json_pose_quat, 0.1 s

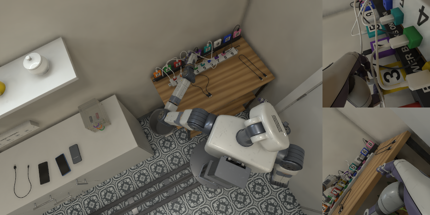R 417 -86 842, -3 100 2, 100 3 1, 96, tips 15 -12 123, 21 106 124, 4 106 125, -13 107 122, -28 104 102. L 572 507 925, 50 77 -39, -86 50 -11, 5, tips 17 -32 106, 18 -62 107, 6 -43 70, -10 -40 61, -21 -40 55. Base. Camera -201 157 2256, 23 25 -94, 42 -90 -13
{"right": {"position": [0.417, -0.086, 0.842], "rotation": [0.510, -0.482, -0.507, -0.500], "gripper": 0.096, "thumb": [0.015, -0.012, 0.123], "index": [0.021, 0.106, 0.124], "middle": [0.004, 0.106, 0.125], "ring": [-0.013, 0.107, 0.122], "little": [-0.028, 0.104, 0.102]}, "left": {"position": [0.572, 0.507, 0.925], "rotation": [0.500, -0.440, 0.708, 0.236], "gripper": 0.005, "thumb": [0.017, -0.032, 0.106], "index": [0.018, -0.062, 0.107], "middle": [0.006, -0.043, 0.070], "ring": [-0.010, -0.040, 0.061], "little": [-0.021, -0.040, 0.055]}, "base": [0.000, 0.000, 0.000]}

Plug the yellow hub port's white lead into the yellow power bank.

{"right": {"position": [0.417, -0.086, 0.841]}, "left": {"position": [0.572, 0.508, 0.936], "rotation": [0.490, -0.414, 0.731, 0.233], "gripper": 0.011, "thumb": [0.018, -0.029, 0.107], "index": [0.018, -0.065, 0.108], "middle": [0.006, -0.044, 0.074], "ring": [-0.010, -0.040, 0.063], "little": [-0.021, -0.040, 0.057]}}
